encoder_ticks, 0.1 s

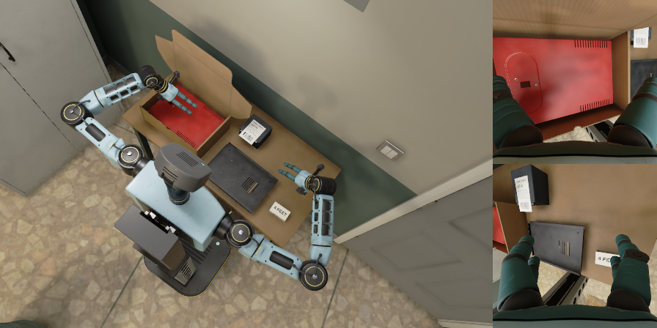R joints 91 90 -79 119 -67 76 -56, 419 -284 202, 21 45 -87, -2 -88 -47, 112, tips 19 -66 131, 19 66 131, -19 66 131, -19 -66 131. L joints 89 93 -80 120 -75 70 -71, 441 319 182, 34 -37 -87, -17 -93 33, 112, tips 19 95 113, 19 -94 113, -19 -94 113, -19 94 113. Torso joints 689. Base. Camera -156 -278 1486, 37 14 -92, 56 -82 10
3088,3068,1150,3406,1289,2915,1413,112,19,-66,131,19,66,131,-19,66,131,-19,-66,131,3058,3107,1138,3410,1197,2840,1240,112,19,95,113,19,-94,113,-19,-94,113,-19,94,113,689,0,0,2048

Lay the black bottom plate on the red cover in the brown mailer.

3081,3103,1151,3367,1309,2938,1341,112,19,-66,131,19,66,131,-19,66,131,-19,-66,131,3060,3064,1149,3445,1178,2865,1239,112,19,81,122,19,-81,122,-19,-81,122,-19,81,122,689,0,0,2048
